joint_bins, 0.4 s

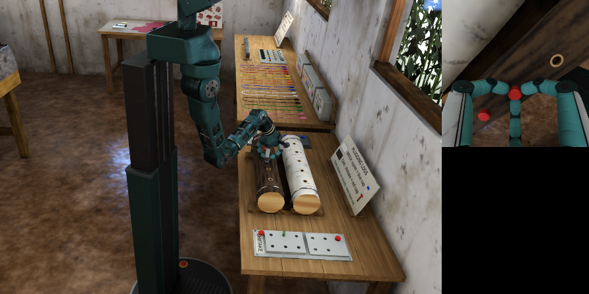R joints -67 12 106 -19 -82 -153, 273 367 128, 0 0 -100, -80 -61 0, 23, tips 0 -21 136, 17 10 136, -16 9 136. Torso joints 764. Base. Camera 533 -1090 1063, -27 81 -51, 94 35 5

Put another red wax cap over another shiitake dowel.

128 128 130 128 126 127 47 128 128 128 128 128 128 127 129 128 128 128 128 128
